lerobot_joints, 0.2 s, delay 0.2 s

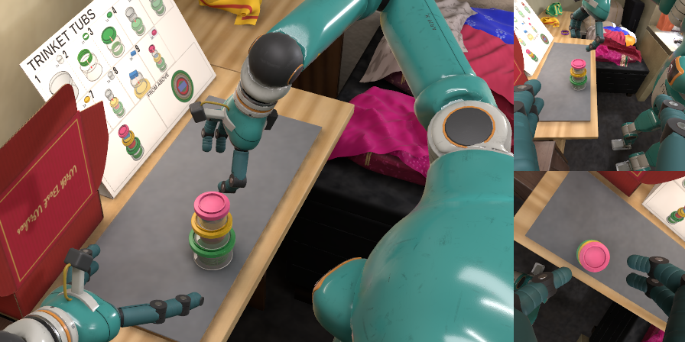R joints 94 84 -59 137 -91 85 -47, 404 -216 226, 37 3 -93, 51 -84 18, 60, tips 0 -39 138, 12 38 139, -12 38 139. L joints 56 45 -5 111 -64 87 -120, 394 78 305, -18 -89 -43, -98 16 7, 126, tips 0 75 145, 12 -74 147, -12 -74 147. Torso joints 461. Base. Camera 80 581 1048, 22 -68 -70, -95 -32 1
{"right_j1.pos": 94.3, "right_j2.pos": 84.2, "right_j3.pos": -58.6, "right_j4.pos": 136.5, "right_j5.pos": -91.3, "right_j6.pos": 85.4, "right_j7.pos": -46.9, "right_grip.pos": 47, "right_thumb_x.pos": 0.0, "right_thumb_y.pos": -39.2, "right_thumb_z.pos": 137.5, "right_index_x.pos": 11.5, "right_index_y.pos": 37.7, "right_index_z.pos": 138.5, "right_middle_x.pos": -11.5, "right_middle_y.pos": 37.8, "right_middle_z.pos": 138.8, "left_j1.pos": 56.3, "left_j2.pos": 45.4, "left_j3.pos": -5.3, "left_j4.pos": 111.0, "left_j5.pos": -64.0, "left_j6.pos": 86.6, "left_j7.pos": -120.0, "left_grip.pos": 100, "left_thumb_x.pos": 0.0, "left_thumb_y.pos": 75.1, "left_thumb_z.pos": 145.4, "left_index_x.pos": 11.5, "left_index_y.pos": -74.1, "left_index_z.pos": 146.5, "left_middle_x.pos": -11.5, "left_middle_y.pos": -74.1, "left_middle_z.pos": 146.5, "t1.pos": 460.6, "forward.pos": 0.0, "left.pos": 0.0, "turn_left.pos": 0.0}

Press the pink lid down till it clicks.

{"done": true}
